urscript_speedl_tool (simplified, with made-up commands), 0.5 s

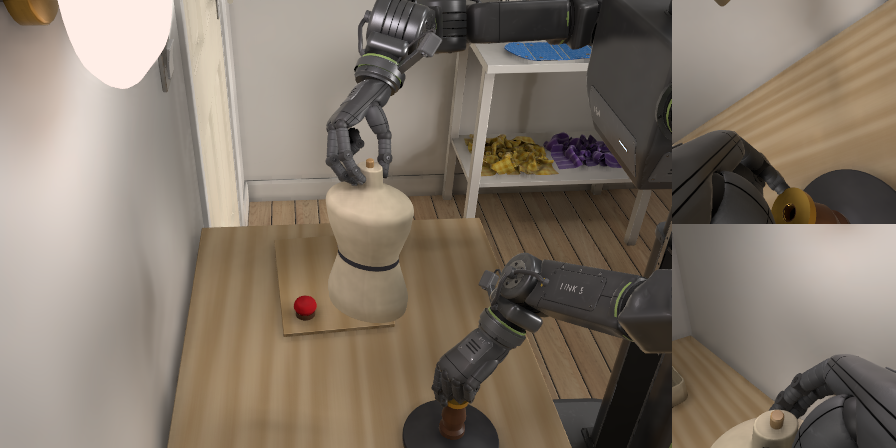R 41 453 748, 25 82 -52, -90 0 -44, 22, tips 13 22 104, 20 55 105, 6 58 105, -9 36 47, -18 35 43. L 170 777 673, 1 100 0, 88 -1 47, 18, tips 12 -18 104, 13 -58 105, 5 -38 53, -9 -36 47, -18 -35 42. Base. Camera 880, 0 58 82, 100 0 0

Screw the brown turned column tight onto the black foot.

right: speedl(in_tool([0.000, 0.000, 0.000, 0.00, 0.00, 0.00]), a=5)
right: rq_move(232)
right: set_thumb([0.000, 0.000, 0.000])
right: set_index([0.000, 0.000, 0.000])
right: set_middle([0.000, 0.000, 0.000])
right: set_ring([0.000, 0.000, 0.000])
right: set_little([0.000, 0.000, 0.000])
left: speedl(in_tool([-0.001, 0.002, -0.001, 0.00, 0.00, 1.39]), a=5)
left: rq_move(247)
left: set_thumb([0.000, 0.000, 0.000])
left: set_index([0.000, 0.000, 0.000])
left: set_middle([0.000, 0.000, 0.000])
left: set_ring([0.000, 0.000, 0.000])
left: set_little([0.000, 0.000, 0.000])
set_base([0.000, 0.000, 0.000])
